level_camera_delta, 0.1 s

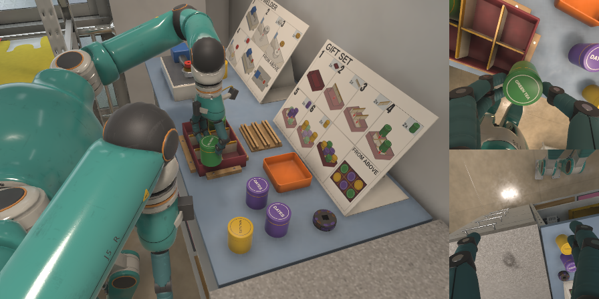R -84 445 265, 0 100 0, -14 0 99, 126, tips 0 -75 146, 12 74 147, -12 74 147. L -33 535 652, 0 100 0, 60 0 -80, 47, tips 0 32 145, 12 -33 146, -12 -32 146. Base. Camera 1517, 0 65 76, 100 0 0

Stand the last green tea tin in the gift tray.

R500500500 L491503529500498501486t500477493i500518496m500518496 B500500500
